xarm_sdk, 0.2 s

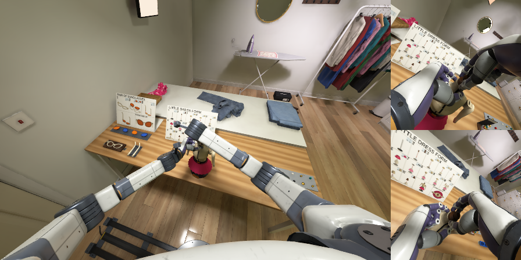R 583 -109 330, 1 0 -100, 84 -55 1, 21, tips 15 28 124, 25 64 125, 6 64 125, -10 43 56, -22 42 50. L 583 -101 302, 8 -94 -34, -100 -9 0, 19, tips 15 -24 124, 15 -70 125, 6 -45 63, -10 -43 56, -22 -42 51. Base. Head -8 46. Camera 130 -11 894, 69 -10 -72, -14 -99 0
right.set_servo_cartesian([583.3, -108.5, 329.9, 179.6, 0.0, 56.8])
right.set_gripper_position(189)
right.move_thumb(15.4, 27.8, 124.3)
right.move_index(24.7, 64.2, 125.4)
right.move_middle(6.3, 64.0, 125.3)
right.move_ring(-10.0, 43.3, 55.7)
right.move_little(-21.9, 42.1, 50.5)
left.set_servo_cartesian([582.8, -101.0, 301.9, -179.9, -69.9, -85.1])
left.set_gripper_position(167)
left.move_thumb(15.3, -23.8, 124.1)
left.move_index(15.1, -70.0, 124.9)
left.move_middle(6.4, -45.3, 62.7)
left.move_ring(-10.1, -43.0, 55.9)
left.move_little(-21.8, -41.7, 51.0)
base.move(0.0, 0.0, 0.0)
head.move(-8.1, 45.8)

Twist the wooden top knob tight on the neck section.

right.set_servo_cartesian([583.0, -109.2, 329.6, 179.6, 0.1, 57.2])
right.set_gripper_position(227)
right.move_thumb(15.4, 24.8, 124.3)
right.move_index(24.7, 67.2, 125.4)
right.move_middle(6.3, 67.0, 125.3)
right.move_ring(-10.2, 43.5, 55.6)
right.move_little(-21.5, 42.1, 50.4)
left.set_servo_cartesian([583.2, -100.8, 301.6, -180.0, -69.7, -84.9])
left.set_gripper_position(30)
left.move_thumb(17.5, -55.9, 112.1)
left.move_index(20.2, -38.3, 112.8)
left.move_middle(6.4, -44.6, 62.4)
left.move_ring(-10.2, -43.2, 55.7)
left.move_little(-21.1, -40.8, 51.7)
base.move(0.0, -0.1, 0.0)
